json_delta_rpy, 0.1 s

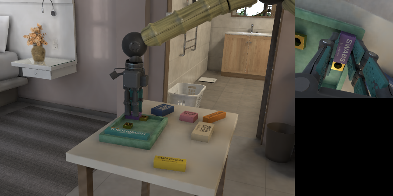R 909 -176 46, 0 0 -100, 13 -99 0, 26. Camera 465 686 394, 39 -87 -30, -91 -42 3

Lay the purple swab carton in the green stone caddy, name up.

{"arm": {"grip": 0.37}}
